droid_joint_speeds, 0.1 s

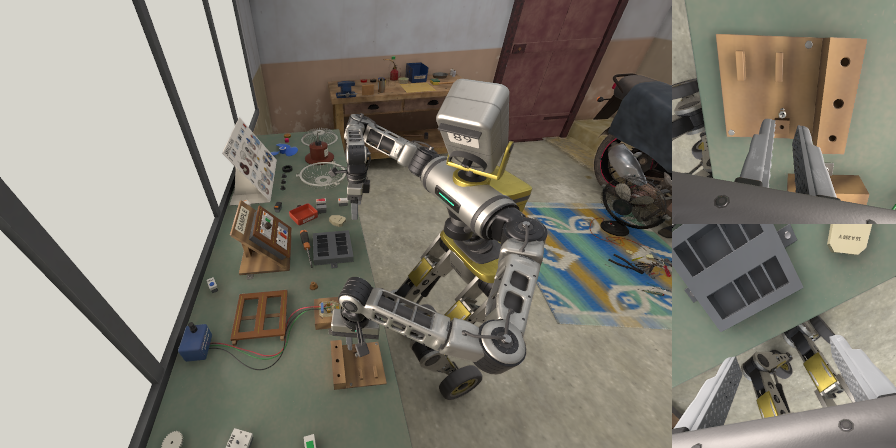R joints 115 61 -97 131 -71 93 -80, 316 -208 164, 0 0 -100, -50 -86 0, 81. L joints 77 42 -72 89 -100 99 109, 496 218 67, 0 0 -100, 90 -44 0, 18. Torso joints 329. Base. Camera 651 597 808, -23 -74 -63, -94 34 -5

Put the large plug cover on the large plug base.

[-0.27, 0.72, -0.17, -0.06, -0.47, -0.04, -0.31, 0.31, -0.03, 0.03, -0.01, 0.00, -0.01, -0.04, -0.03, 0.84, 0.000, 0.000, 0.000, 0.00]
